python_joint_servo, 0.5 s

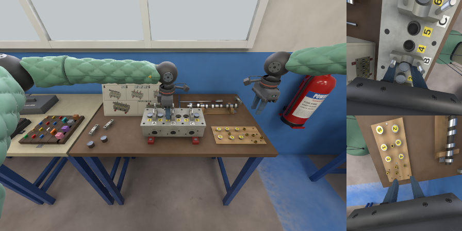R joints -40 120 35 119 106 -71 -47, 654 -393 152, 0 0 -100, 100 3 0, 32. L joints 98 34 -97 115 -86 85 -10, 665 23 114, 0 0 -100, -100 0 0, 37. Torso joints 563. Base. Head 0 39. Camera 148 -3 532, 77 0 -64, 0 -100 0
right.servo_j([-0.695, 2.097, 0.604, 2.073, 1.844, -1.244, -0.818])
right.gripper.move(0.032)
left.servo_j([1.704, 0.585, -1.694, 2.002, -1.496, 1.477, -0.166])
left.gripper.move(0.037)
torso.move(0.563)
base.move(0.000, 0.000, 0.000)
head.move(0.000, 0.682)

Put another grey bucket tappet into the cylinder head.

left.servo_j([1.743, 0.605, -1.683, 2.012, -1.454, 1.496, -0.177])
left.gripper.move(0.036)
